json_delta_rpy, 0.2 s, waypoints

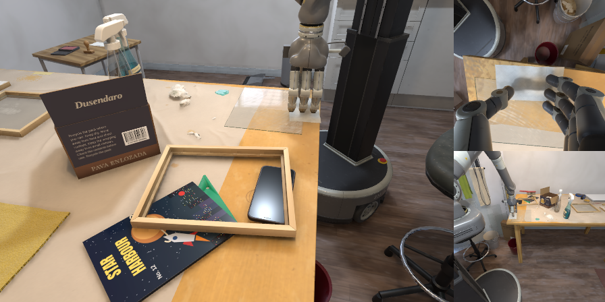R 565 277 895, 0 0 -100, 65 76 0, 59, tips 0 -42 176, 30 40 178, 0 40 178, -30 40 178. Camera 1116 838 1279, -37 -71 -59, -87 49 -5

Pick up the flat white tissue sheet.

{"arm": {"position": {"x": -0.3, "y": -0.4, "z": -4.2}, "thumb": {"thumb_x": 0.0, "thumb_y": -0.4, "thumb_z": 0.6}, "index": {"index_x": 0.0, "index_y": 0.4, "index_z": 0.1}, "middle": {"middle_x": 0.0, "middle_y": 0.4, "middle_z": 0.1}, "ring": {"ring_x": 0.0, "ring_y": 0.4, "ring_z": 0.1}}}
